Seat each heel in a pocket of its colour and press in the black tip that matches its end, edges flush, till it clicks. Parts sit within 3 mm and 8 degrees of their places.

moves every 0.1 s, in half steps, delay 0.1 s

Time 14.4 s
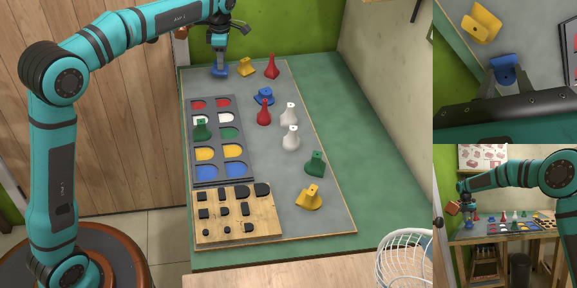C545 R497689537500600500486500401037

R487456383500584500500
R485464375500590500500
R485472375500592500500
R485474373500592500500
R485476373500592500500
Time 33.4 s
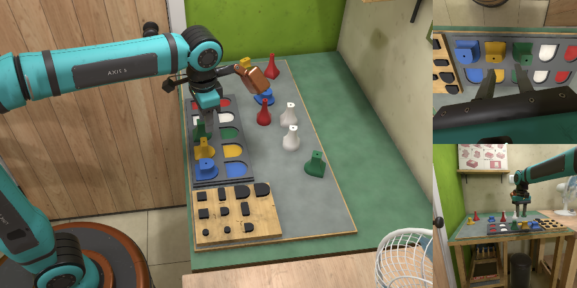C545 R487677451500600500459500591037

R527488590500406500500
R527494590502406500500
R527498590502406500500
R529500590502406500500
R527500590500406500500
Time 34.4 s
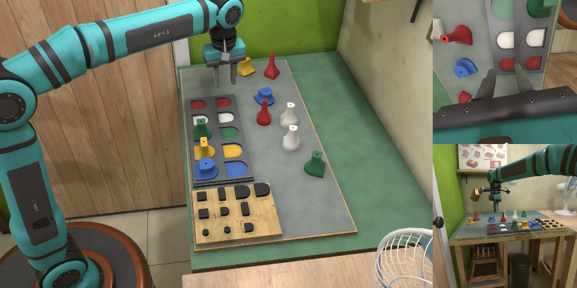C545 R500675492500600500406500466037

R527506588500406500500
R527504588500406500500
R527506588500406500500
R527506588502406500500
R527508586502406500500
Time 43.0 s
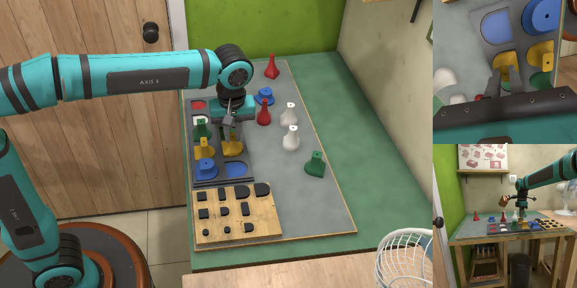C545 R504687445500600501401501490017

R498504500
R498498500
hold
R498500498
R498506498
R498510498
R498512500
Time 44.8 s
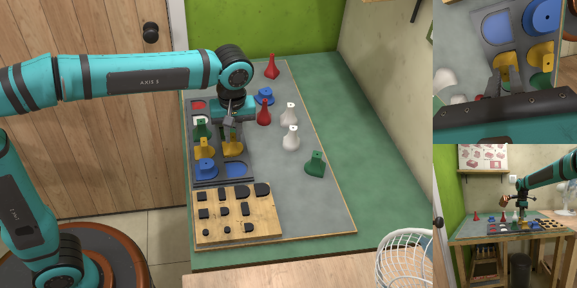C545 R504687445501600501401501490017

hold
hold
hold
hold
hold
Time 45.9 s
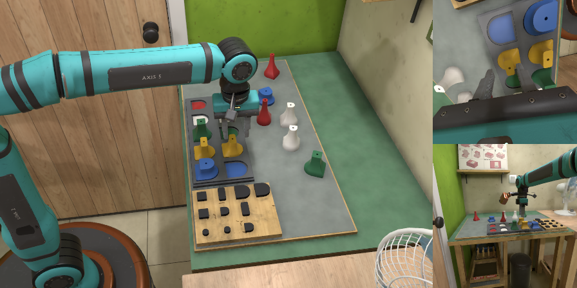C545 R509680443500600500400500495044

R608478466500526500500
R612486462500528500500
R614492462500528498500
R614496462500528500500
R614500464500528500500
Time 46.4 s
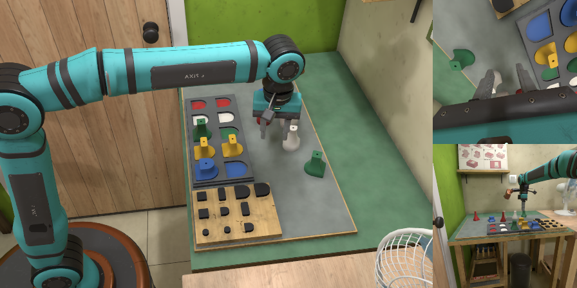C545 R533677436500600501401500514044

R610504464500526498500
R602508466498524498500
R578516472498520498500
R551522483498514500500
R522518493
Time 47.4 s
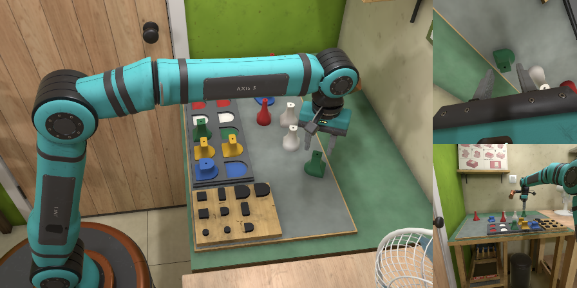C545 R557682428500600500406500535044

R500532500
R498538500
R498530500
hold
R498504500
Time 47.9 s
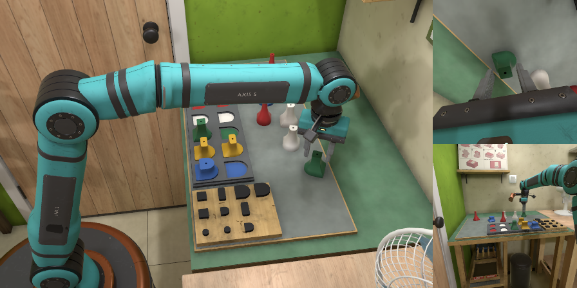C545 R557688428500600500406500535044

hold
R498498500500500500460
R498498500500500500460
R498498498500500500471
hold
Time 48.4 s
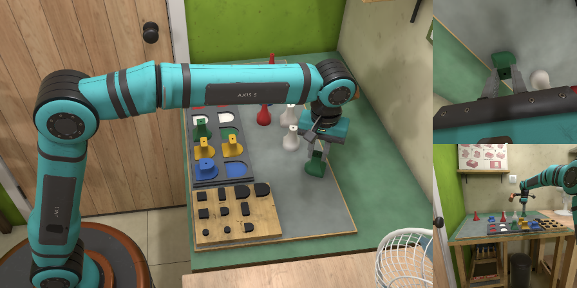C545 R557689428500600500406500535023

hold
hold
R492476504500508500500
R481458509500522500500
R463446522500546500500
R446452531500570500500
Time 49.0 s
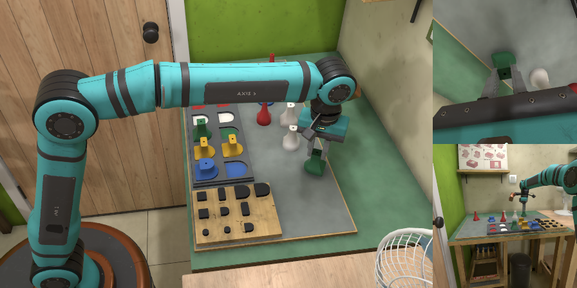C545 R556684429500600500410500543023

R436462538500584500500
R434468540500590500500
R432472538500590500500
R432476540500590500500
R432478540500590500500
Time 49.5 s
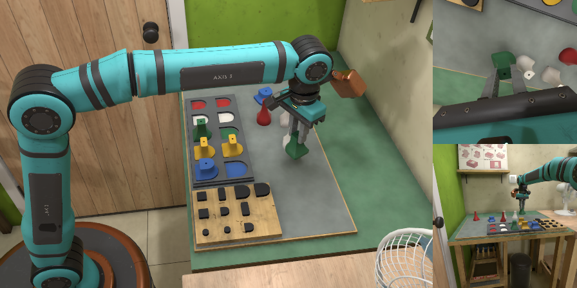C545 R542677438500600500455500589023

R432478540500592500500
R432480540500592500500
R432480540500592500500
R432484540500592500500
R432486540500592502500
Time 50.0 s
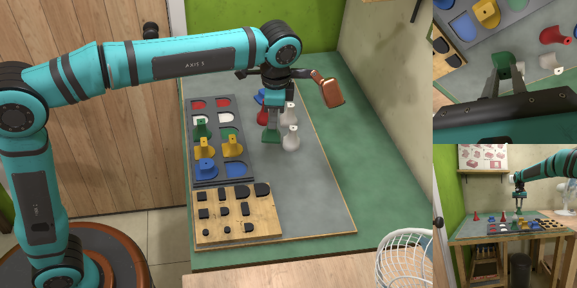C545 R526673447501600500526500597023

R432490540500592502500
R432492540500592502500
R432498538500592500500
R432506538502592500500
R436526536502586500500
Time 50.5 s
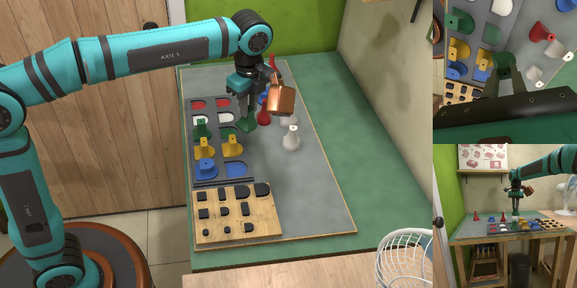C545 R511672457501600500584500554023

R444544533502576502500
R461556522500552502500
R477552511500528502500
R490534501
R496514500
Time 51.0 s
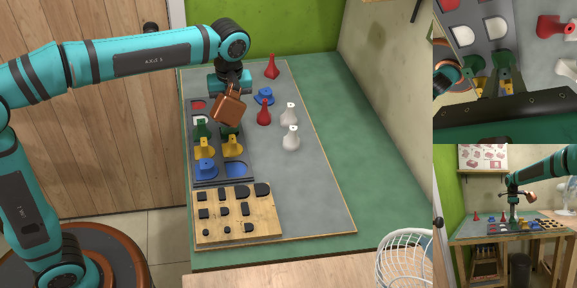C545 R502682462500600500599500512023

hold
R498498498500502500500
hold
hold
R498502500
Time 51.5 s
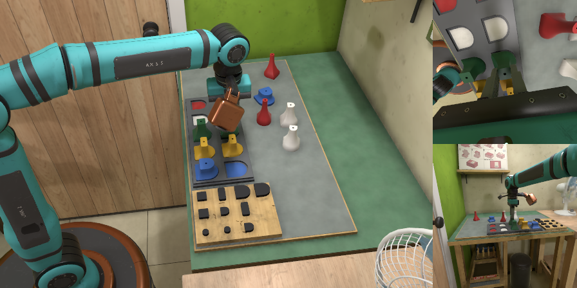C545 R502684462500600500599500511023

R498508500500498500500
R498512500
R498514500
hold
hold
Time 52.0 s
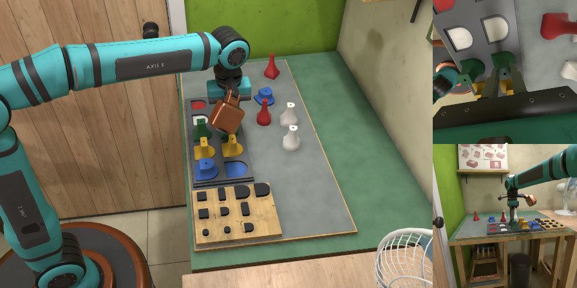C545 R502686463500600500599500512023

hold
R500498498500500498514
hold
R498498498
hold
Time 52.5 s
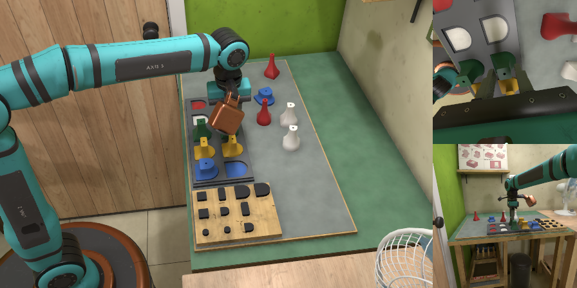C545 R502687463501600500599500512037

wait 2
R500474498
R508450496502502500504
R535436490502508500500
R565442480500514502500
R594460473500518502500
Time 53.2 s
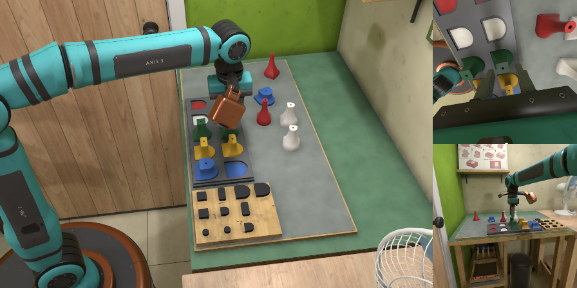C545 R505678462501600501600499509041

R610478470500520500500
R614490468500522500500
R616496467500524498500
R614504466500524500500
R606510470500522498500
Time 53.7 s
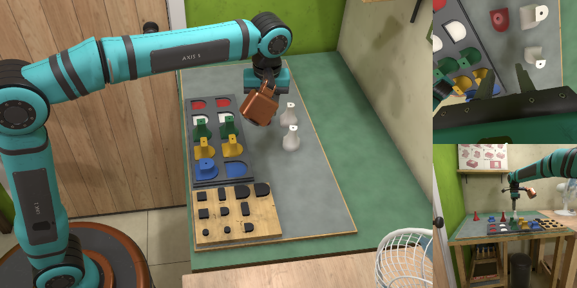C545 R530675455500600500600500492041

R579520476500516500500
R551524485500510498500
R523518491
hold
hold
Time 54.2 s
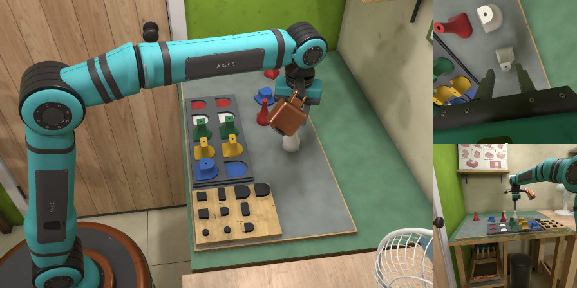C545 R545679451500600501598500483041

hold
R498516500500502500500
R496532500
R496538500
R498528500
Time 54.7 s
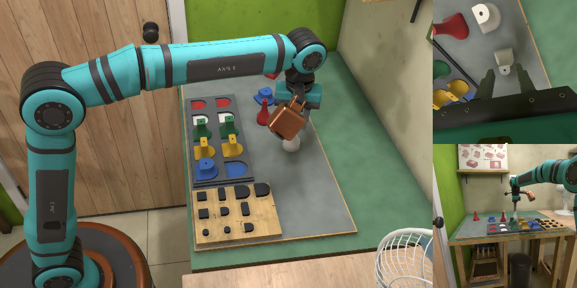C545 R545684451500600501598500482041

R498514500
hold
hold
R498496498500500500460
hold
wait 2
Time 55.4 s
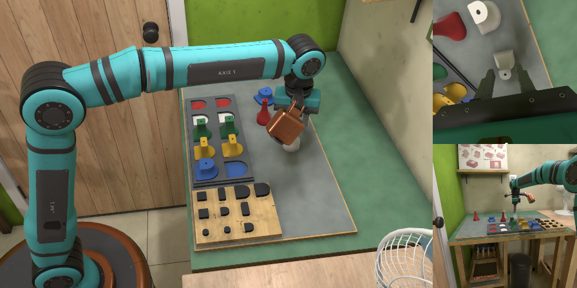C545 R545686451500600500598500482041

hold
hold
hold
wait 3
R492470502500496500500
R484444505500488500500
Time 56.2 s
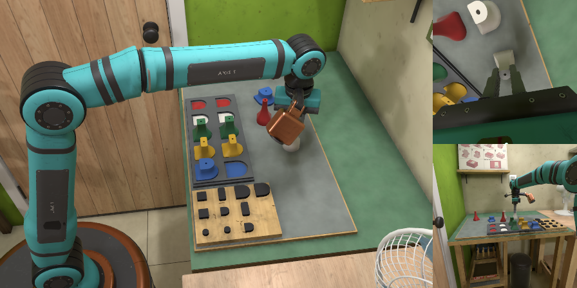C545 R545686451500600500598500482020

R457424514500468498500
R433426524500446498500
R410436535500428500500
R400452538500420500500
R395468542500416500500
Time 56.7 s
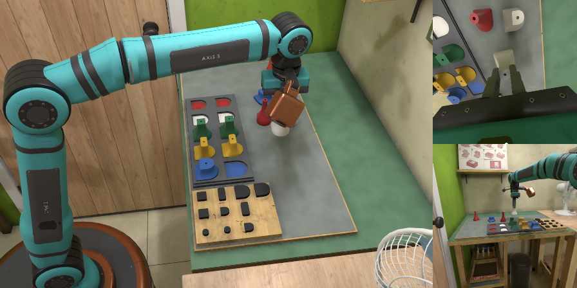C545 R532671456500600500598500518020

R393476542500414500500
R391482542500412500500
R391486542500412500500
R389492542502412500500
R389496542502412500500
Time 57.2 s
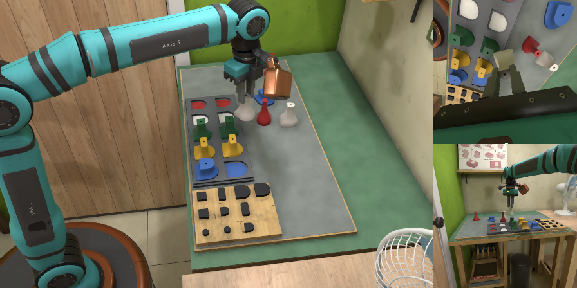C545 R508667466501600499565500576020

R391504542502412500500
R396514540500414500500
R406536537500422500500
R420554530500436502500
R447562519502458502500
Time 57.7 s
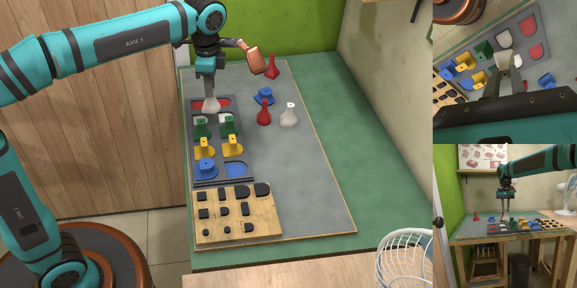C545 R485672476501600499503501600020

R471556508502478500500
R490534501
R496514500
hold
hold
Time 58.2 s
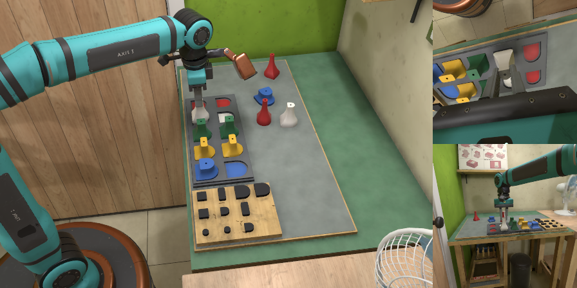C545 R480681478500600500489500599020

hold
R498504498
R498510496
R498514496
R498514498
hold
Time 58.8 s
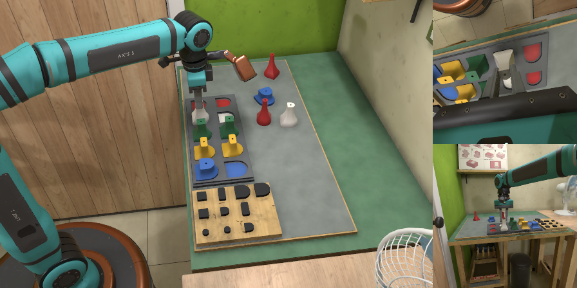C545 R480683478500600500489500599020

hold
hold
R498500498500500500514
hold
hold
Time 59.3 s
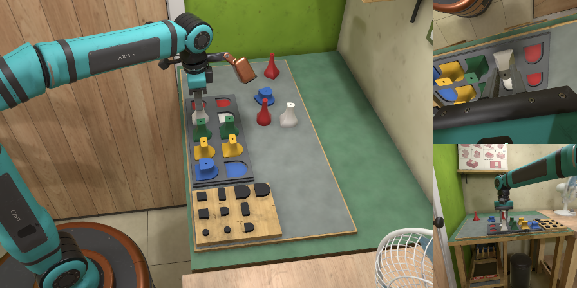C545 R480684478500600500489500599034

hold
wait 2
R502472498500502500500
R510450499500506500500
R540440498502526500500
R576450498502546500500
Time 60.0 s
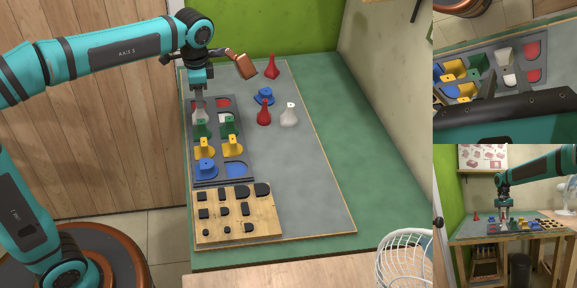C545 R482678478500600500494500600034

R606468498500562500500
R620480499500570500500
R622490499500574500500
R624494499500576500500
R620500499498572500500
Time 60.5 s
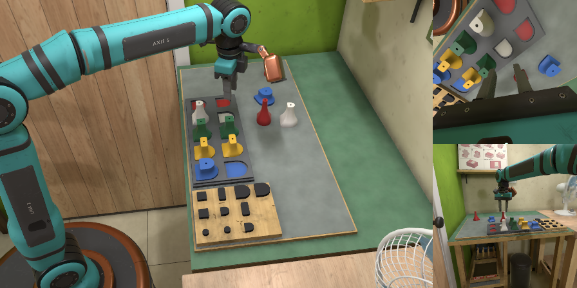C545 R509673478500600501547499588034

R614504498498568500500
R590510499500554500500
R562516498500538498500
R530512498500518498500
hold
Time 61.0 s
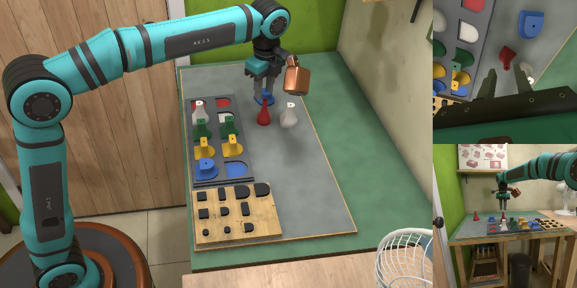C545 R528676478500600500577500564034

hold
R498498498500500500500
hold
R498500498
R498514498
R496530498
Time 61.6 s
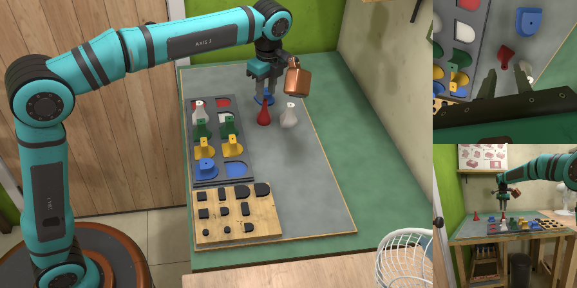C545 R528676478500600500577500564034

R498536498
R498528498
R498514498
hold
hold
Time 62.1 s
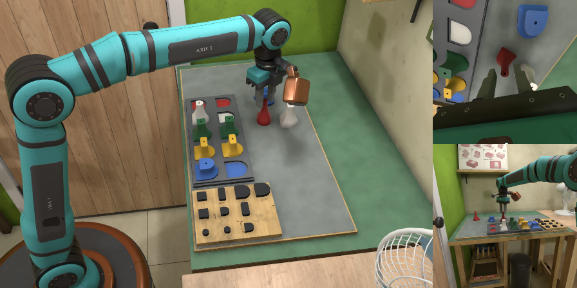C545 R528683478500600500577500564034

R498496498500500500466
hold
hold
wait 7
R488476499500492500500
R476458505500478500500
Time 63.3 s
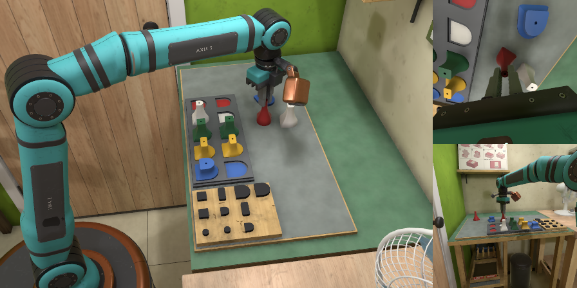C545 R528683478500600500577500564014

R453448513500454498500
R433458520500434500500
R420470526502422500500
R416482527502416500500
R414488527502414500500
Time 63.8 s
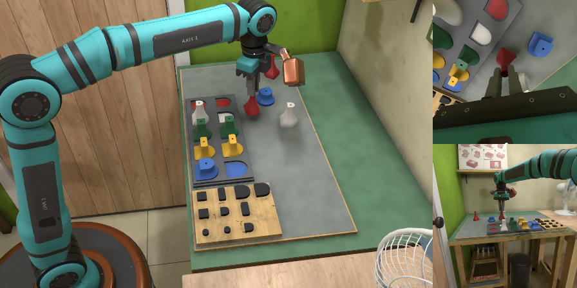C545 R516675482500600500543500590014

R414492527500414500500
R414492527500414500500
R414494527502416500500
R414496527502414500500
R414500527502416500500
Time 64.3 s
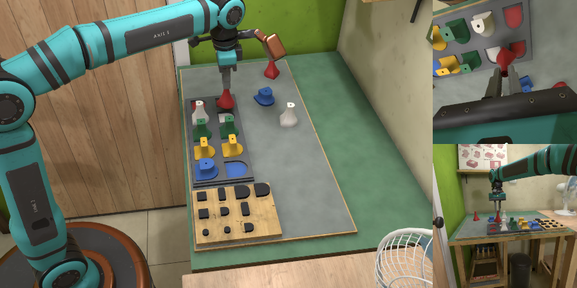C545 R496674489500600500476500597014

R418504525500416500500
R425508524500424500500
R439516519500440502500
R459520512502460502500
R478516505502480502500
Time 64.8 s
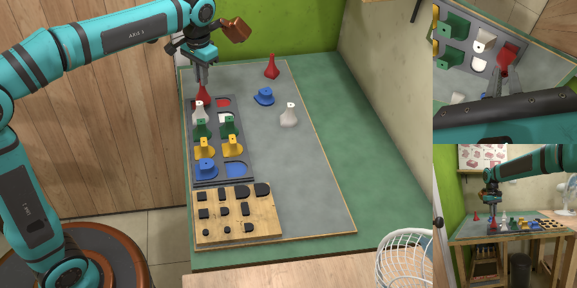C545 R481675494501600500428501570014

R492506500502492500500
hold
R498498498
hold
hold
hold
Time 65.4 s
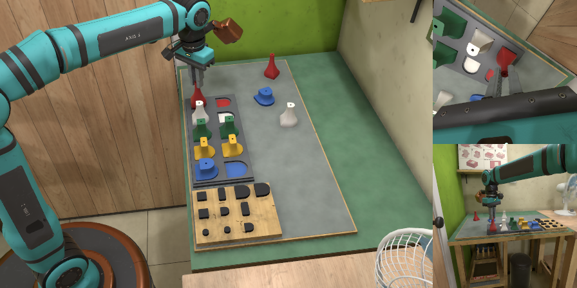C545 R478678495500600500422500563014

R498502498
R498508498
R498514498
R498514498
R498510498
hold
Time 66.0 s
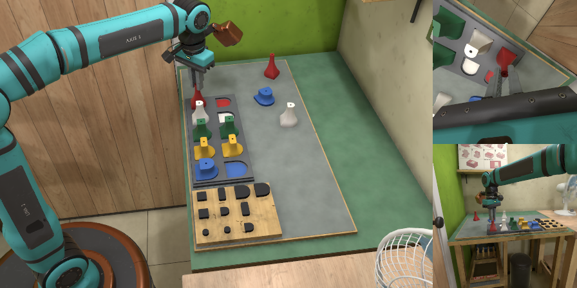C545 R478681495500600500422500563014

R498498498
hold
hold
R498498498500500500514
hold
hold
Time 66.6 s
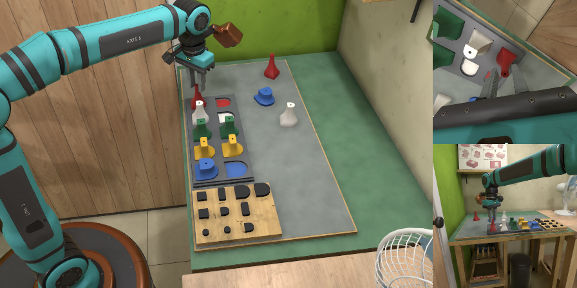C545 R478681495500600500422500563028

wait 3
R502472498
R510448495500504500513
R539436486500516500500
R569446476500530500500
R600466468500540500500
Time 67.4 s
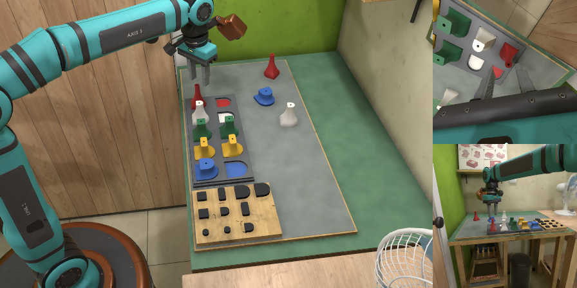C545 R482673494500600500426500567041

R614482464500546500500
R618496461500548500500
R620504461500548500500
R620508461498548498500
R620510461498548498500
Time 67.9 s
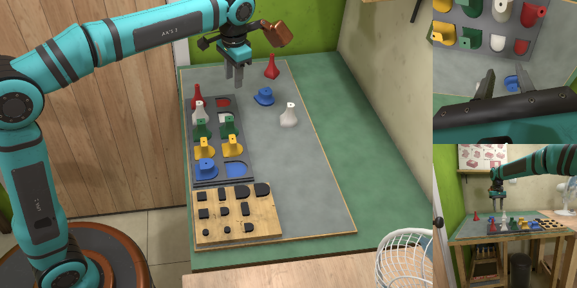C545 R509671486499600501454499589041

R620514461498548498500
R620516461500548498500
R616520465500548498500
R608522466500544500500
R584526473500534500500
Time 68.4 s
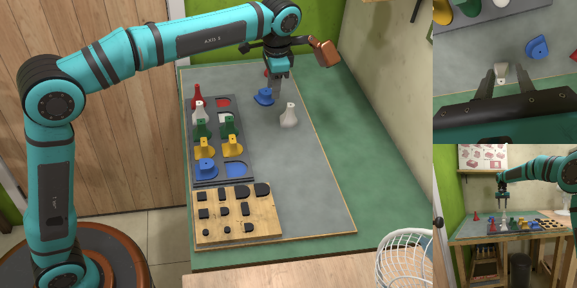C545 R538675477500600501494499600041

R557526481498522500500
R527516489498512498500
R508506494
hold
R498498498
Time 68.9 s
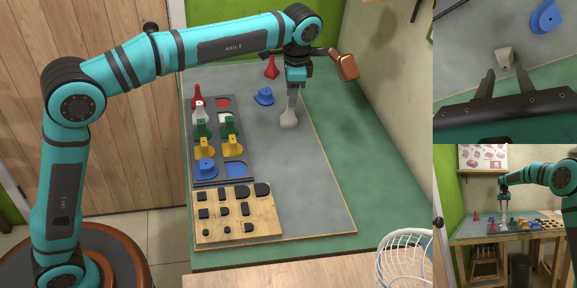C545 R546679475500600500505500600041

hold
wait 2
R498514498
R498532498
R498538498
R498528498
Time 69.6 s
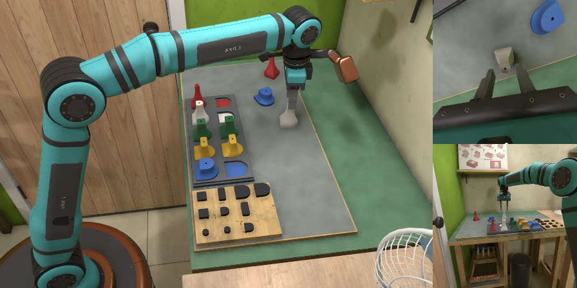C545 R546683475500600500505500600041

R498514498
hold
hold
R498496498502500500460
hold
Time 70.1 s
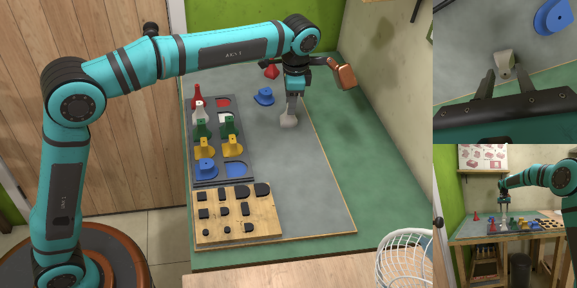C545 R546686475500600500505500600040

hold
hold
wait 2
R488476499500498500500
R474456501
R442446505500494498500
